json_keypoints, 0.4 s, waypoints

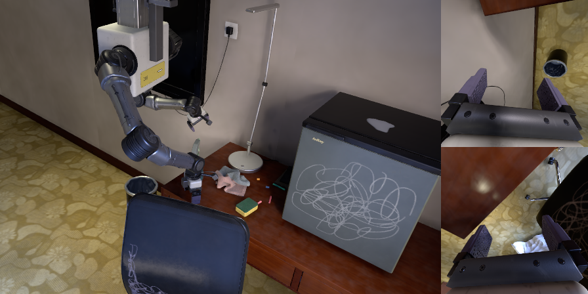R 402 -195 853, 0 0 -100, 69 -72 0, 94. L 198 310 934, 3 52 -85, -51 -73 -46, 94. Base. Camera 915 -1347 1867, -28 81 -51, 92 37 8
{"right": {"points": [401.3, -195.1, 972.7, 362.0, -153.6, 852.8, 441.2, -235.6, 852.6]}, "left": {"points": [195.3, 247.8, 1036.7, 169.4, 268.6, 908.1, 227.2, 351.7, 960.4]}, "base": [0.0, 0.0, 0.000]}

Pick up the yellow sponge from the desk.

{"right": {"points": [401.6, -196.2, 973.0, 362.3, -154.8, 853.1, 441.4, -236.8, 853.0]}, "left": {"points": [195.8, 246.6, 1036.5, 169.7, 267.5, 907.9, 227.6, 350.6, 960.1]}, "base": [105.1, -25.2, 0.225]}
